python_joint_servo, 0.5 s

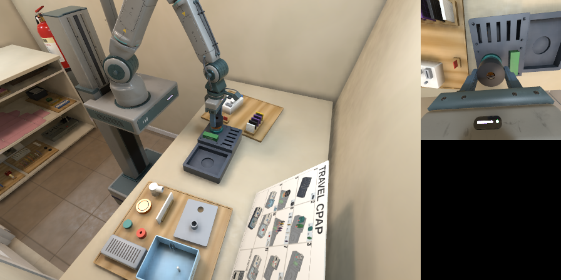R joints -22 28 -18 124 17 30 -10, 466 51 116, 0 0 -100, 2 -100 0, 58. Torso joints 536. Base. Camera 749 -572 679, -32 63 -71, 90 43 -2
arm.servo_j([-0.384, 0.492, -0.309, 2.166, 0.302, 0.522, -0.169])
arm.gripper.move(0.058)
torso.move(0.536)
base.move(0.000, 0.000, 0.000)

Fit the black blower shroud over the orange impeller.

arm.servo_j([-0.360, 0.514, -0.285, 2.177, 0.324, 0.482, -0.193])
arm.gripper.move(0.054)
